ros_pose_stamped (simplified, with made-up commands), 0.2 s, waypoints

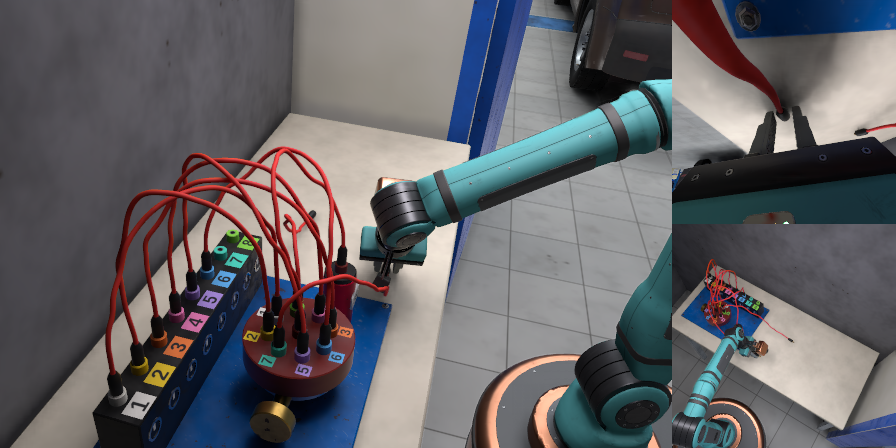R 541 -51 21, 2 -52 -86, 100 3 0, 24. Base. Camera 600 834 704, 4 -83 -56, -99 -10 7
pose: {position: {x: 0.5409, y: -0.0511, z: 0.0210}, orientation: {x: 0.670, y: 0.692, z: -0.187, w: 0.193}}
gripper: {position: 0.0238}
base: {forward: 0.0000, left: 0.0000, turn_left: 0.000}

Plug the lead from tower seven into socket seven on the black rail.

pose: {position: {x: 0.5413, y: -0.0519, z: 0.0210}, orientation: {x: 0.670, y: 0.692, z: -0.187, w: 0.193}}
gripper: {position: 0.0000}
base: {forward: -0.0001, left: -0.0001, turn_left: 0.000}
